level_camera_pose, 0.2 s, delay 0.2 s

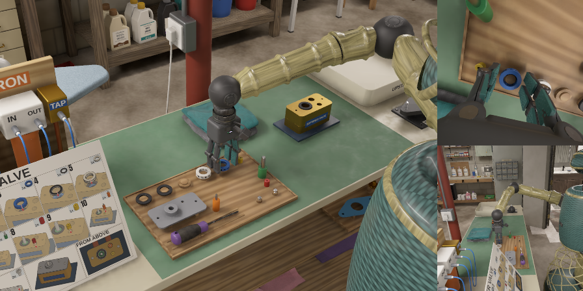R 37 1004 1264, 0 100 0, -79 0 -61, 51. Base. Camera 1043, 2 60 80, 100 -3 0
R509751566500600500421500439051 B500500500

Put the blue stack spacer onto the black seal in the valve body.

R509751566500600500421500439036
